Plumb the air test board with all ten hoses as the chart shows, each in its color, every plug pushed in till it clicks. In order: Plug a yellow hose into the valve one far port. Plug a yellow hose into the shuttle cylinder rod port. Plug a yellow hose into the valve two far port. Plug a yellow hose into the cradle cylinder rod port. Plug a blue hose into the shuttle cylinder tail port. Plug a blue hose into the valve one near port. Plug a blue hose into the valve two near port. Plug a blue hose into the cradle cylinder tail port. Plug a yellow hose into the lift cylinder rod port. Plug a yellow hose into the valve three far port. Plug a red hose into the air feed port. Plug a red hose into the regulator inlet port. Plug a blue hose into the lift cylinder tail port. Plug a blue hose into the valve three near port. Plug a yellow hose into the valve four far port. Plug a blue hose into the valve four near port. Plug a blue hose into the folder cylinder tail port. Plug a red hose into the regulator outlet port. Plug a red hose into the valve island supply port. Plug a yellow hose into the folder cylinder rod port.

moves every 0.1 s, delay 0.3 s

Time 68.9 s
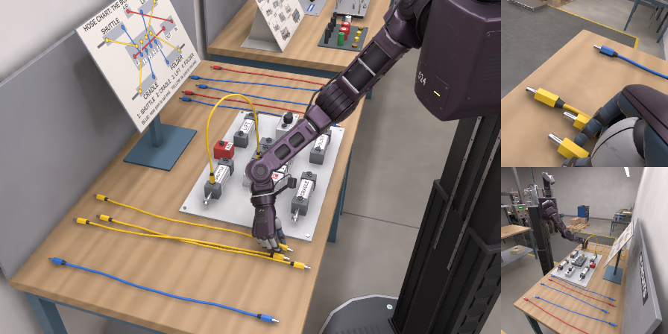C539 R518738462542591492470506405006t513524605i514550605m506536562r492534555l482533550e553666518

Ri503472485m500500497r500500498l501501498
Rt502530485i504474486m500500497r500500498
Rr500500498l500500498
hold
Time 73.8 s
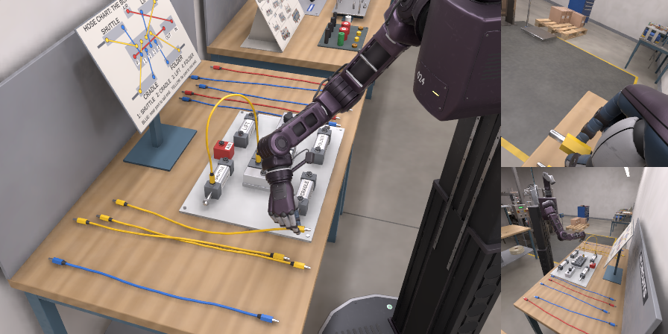C539 R529708451531592476487479403002t512529604i513549605m506538553r492536547l482535542e561667532

R490472549495495522500
R489481561502498519500
R491487564506500515500
R493492564508501513500
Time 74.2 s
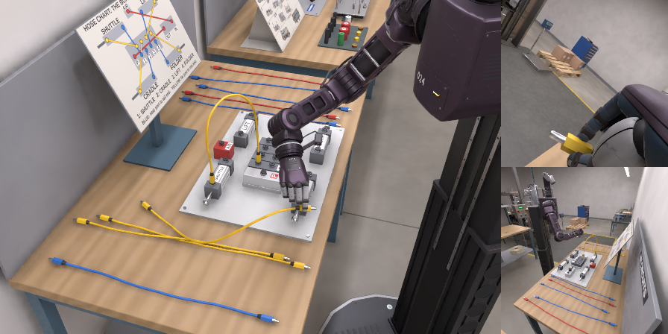C539 R528693460506592462509461408000t511530604i514547604m506538553r492536547l482535542e566663546

R495494564509501511500
R496497565509501511500
R497499566509501511500t508528486
R496502565508502513500
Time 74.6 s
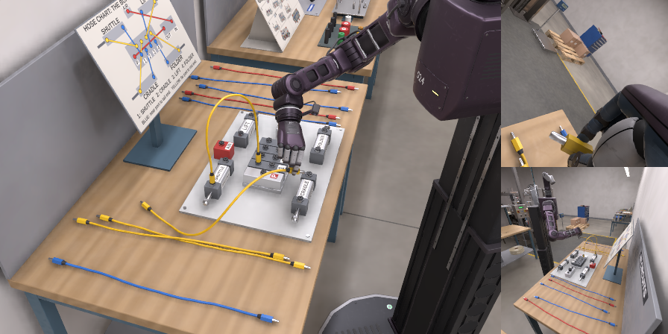C539 R525689487488595471515473405000t510530604i514547604m506538553r492536547l482535542e573650566

R495505565506502516500
R493512563504502519500
R490518561501501522500
R485529555498501524500
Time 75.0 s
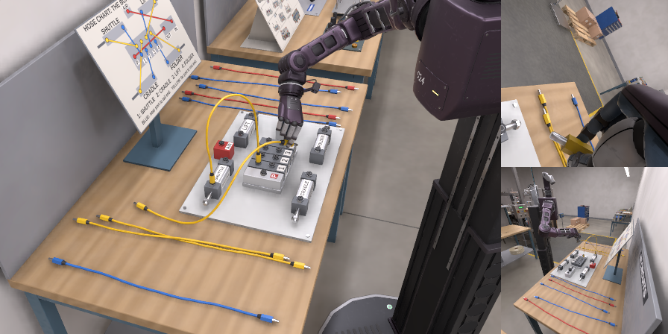C539 R523690514470593481516485402001t512529604i514548604m506538553r492536547l482535542e582634580

R481538547494501524500
R478541531494501520500
R476537514495501514500
R478531503497501509500
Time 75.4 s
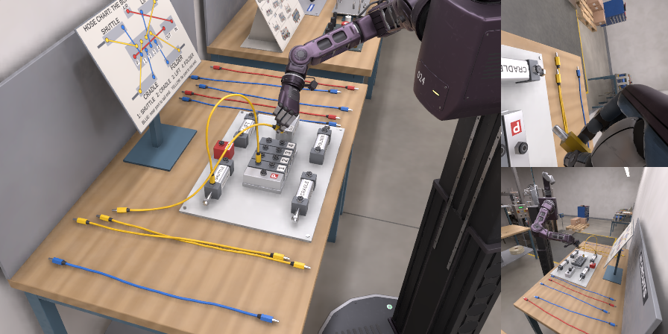C539 R516700537442578479520488403001t515529604i513548604m506538553r492536547l482535542e596643575

R482522499
R490512498
Rt501526488i505476487
R500501498500500500500t501523490i505478489r500500499
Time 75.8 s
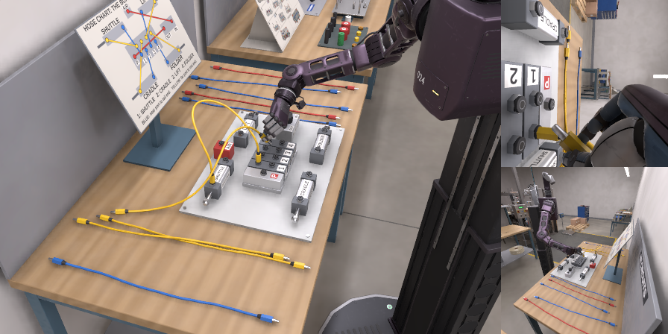C539 R508712541431568475521486403002t516529604i513549605m506538553r492536547l482535542e590655565

Rt499515495i502486494m500501499r500501499
Rt499513496i502488495
hold
Rt502514495m500500501
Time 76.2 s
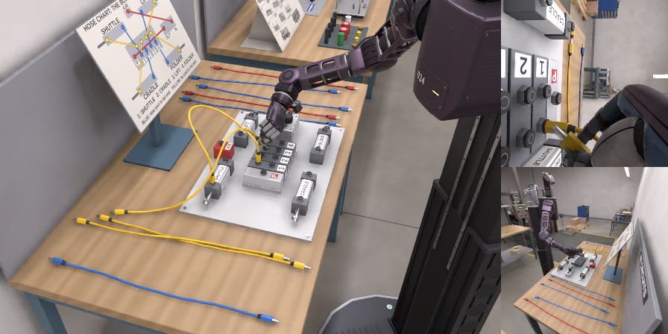C539 R507713541431568475521486403002t515528604i513549605m506538552r492536547l482535542e588656564

hold
hold
hold
hold
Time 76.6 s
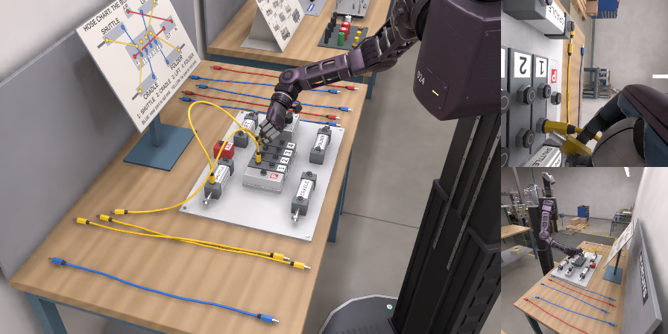C539 R507713541431568475521486403003t512528605i513549604m506538552r492537546l482535542e588656564

hold
hold
hold
hold
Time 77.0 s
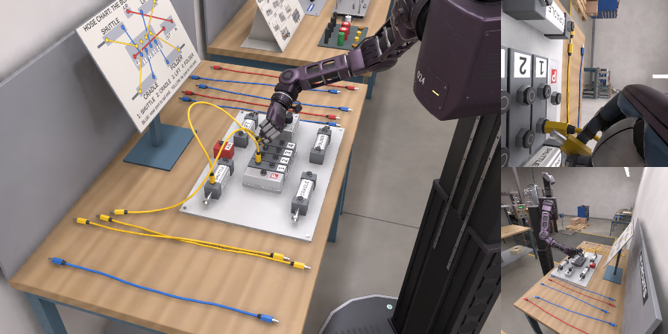C539 R507713541431568475521486403003t513528604i513549604m506538553r492537546l482535542e588656564

R497504499502500504500
R494508499503500508500
R493510499503501510500
R493510499502501509500
R496506499502500506500
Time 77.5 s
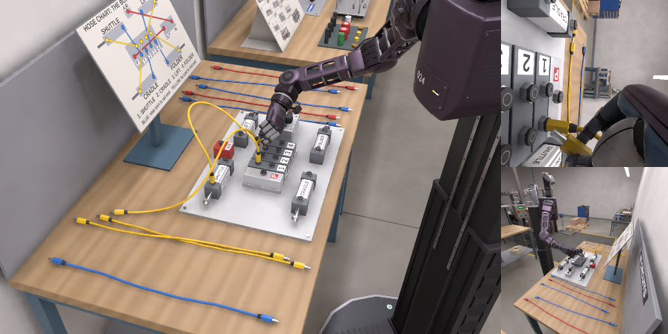C539 R505714541427565476522489403003t513528604i513549604m506538553r492537546l482535542e588657562

R498502499
hold
hold
hold
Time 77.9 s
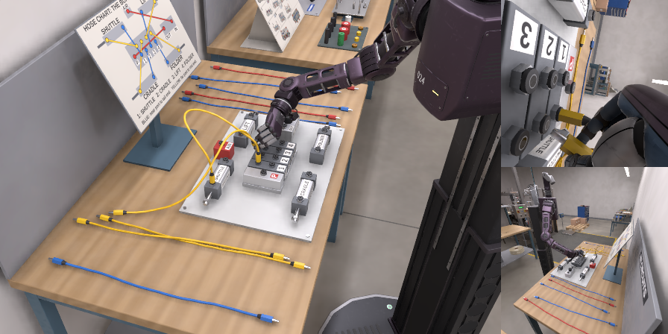C539 R503717541422558478522493403003t513528604i513549604m506538553r492537546l482535542e587660559

hold
hold
R500500499
hold
